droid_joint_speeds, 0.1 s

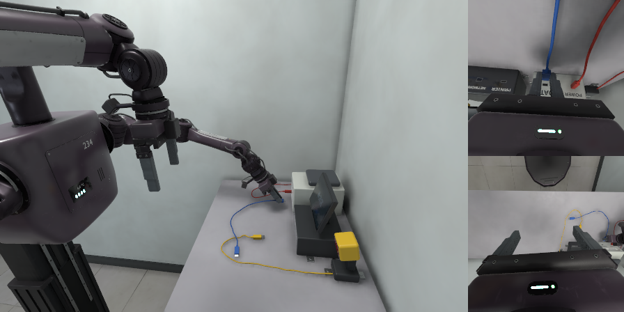R joints 147 22 -104 107 -84 53 171, 372 -52 1266, 0 0 -100, 0 100 0, 110. L joints 62 57 -77 71 -39 -12 89, 666 384 893, 57 -6 -82, 9 100 0, 16. Torso joints 785. Base. Camera 572 -474 1479, -10 91 -40, 99 8 -7

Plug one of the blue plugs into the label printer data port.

[0.00, 0.00, -0.01, -0.01, 0.00, 0.00, -0.01, 0.00, 0.08, -0.21, 0.01, -0.29, -0.06, 0.04, -0.07, 1.00, 0.000, 0.000, 0.000, 0.00]
